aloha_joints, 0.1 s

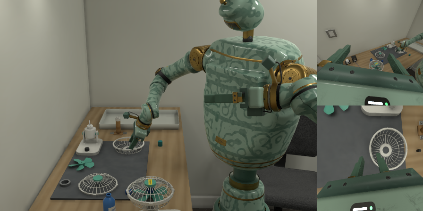R joints 2 67 -37 125 54 -107 -68, 309 -426 879, 22 -45 -87, -47 -83 31, 36. L joints 22 64 13 114 -76 73 -70, 435 286 1307, 46 -87 -17, -88 -41 -24, 110. Torso joints 407. Camera 1042 944 1579, -51 -80 -31, -84 54 0
[0.386, 1.110, 0.220, 1.998, -1.328, 1.267, -1.228, 1.00, 0.034, 1.173, -0.641, 2.187, 0.941, -1.861, -1.191, 0.33, 0.407]

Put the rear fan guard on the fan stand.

[0.386, 1.110, 0.220, 1.998, -1.328, 1.267, -1.227, 1.00, 0.029, 1.166, -0.653, 2.125, 0.890, -1.781, -1.240, 0.28, 0.407]
